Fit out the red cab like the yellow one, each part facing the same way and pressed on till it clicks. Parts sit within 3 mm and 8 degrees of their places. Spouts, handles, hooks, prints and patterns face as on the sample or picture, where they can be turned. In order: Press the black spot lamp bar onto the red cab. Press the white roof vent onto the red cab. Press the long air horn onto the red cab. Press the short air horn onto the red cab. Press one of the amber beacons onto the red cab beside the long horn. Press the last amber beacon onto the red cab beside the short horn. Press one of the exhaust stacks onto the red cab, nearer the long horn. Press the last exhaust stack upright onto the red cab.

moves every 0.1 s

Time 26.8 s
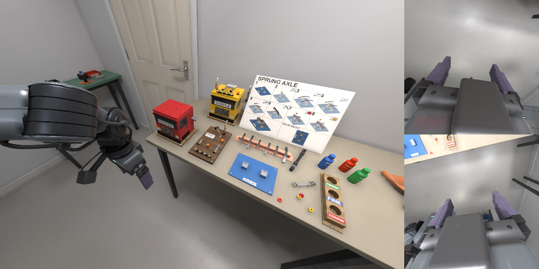C542 R615513236500600500585500448094e544495203 L450598306500600500585500448094e385512269 E531542

hold
R500498500 L500498500
R500493500e500493500 L500493500e500493500
R500486500e500484500 L500486500e500485501
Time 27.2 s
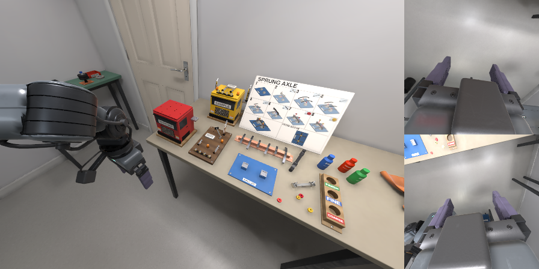C543 R614512237500600500586500448094e544495204 L448596307500600500586500448094e383512269 E531542

R500480500e500479500 L500480500e500480500
R500475500e501480501 L500476500e500478498
R500474500e502480500 L500474500e501478497
R500478500e501480499 L500477500e500479499
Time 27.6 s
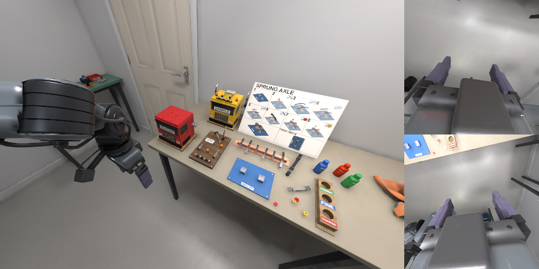C542 R613511237500600500586500450094e543495203 L446595304500600500586500450094e382512265 E531542

R500481500e500480500 L500480500e500480501
R500481500e500480500 L500481500e500480501
R500481500e500480500 L500482500e500480501
R500480500e500480500 L500481500e500480500
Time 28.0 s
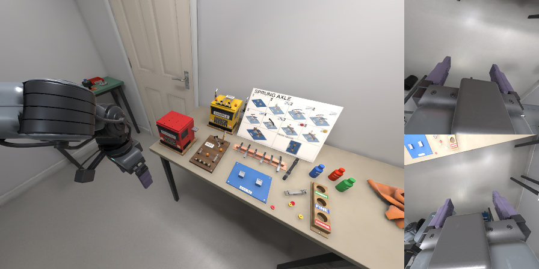C542 R609512239500600500586500449094e539496206 L444596308500600500586500448094e379513270 E531542

R500480500e500480500 L500480500e500480500
R500481500e500480500 L500480500e500480500
R500481500e500480501 L500481500e500480501
R500484500e499479500 L500484500e500481503
